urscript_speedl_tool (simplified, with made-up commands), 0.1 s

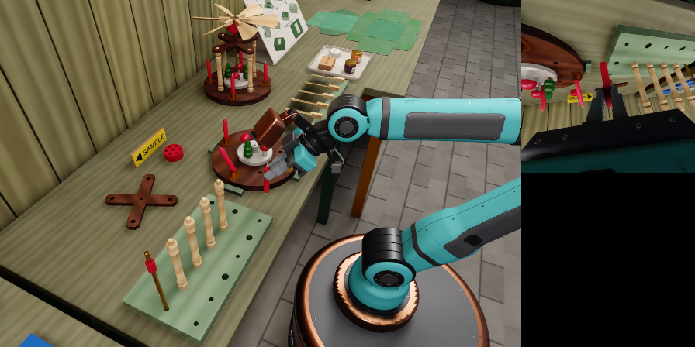R 22 605 650, -71 70 2, -3 0 -100, 13. Camera 742, 0 68 73, 100 0 0

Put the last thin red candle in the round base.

speedl(in_tool([0.026, -0.126, -0.031, 0.00, 0.00, 0.00]), a=5)
rq_move(236)
